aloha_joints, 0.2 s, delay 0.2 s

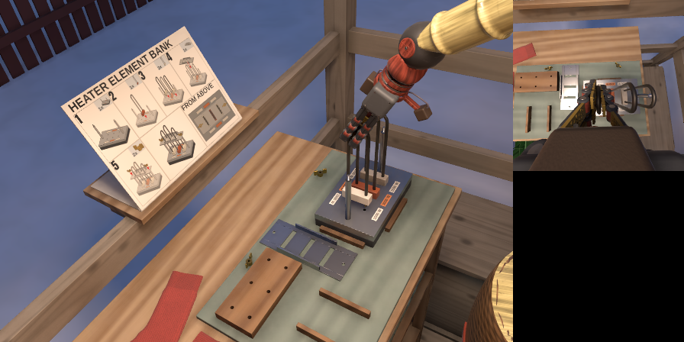R joints 29 -15 29 114 16 26 -29, 500 -220 281, 46 -11 -88, -22 -97 1, 7. Torso joints 252. Camera 321 606 936, 35 -67 -66, -92 -37 -12
[0.505, -0.263, 0.506, 1.984, 0.282, 0.452, -0.508, 0.05, 0.252]

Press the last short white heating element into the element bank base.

[0.509, -0.256, 0.543, 1.991, 0.335, 0.395, -0.573, 0.00, 0.252]
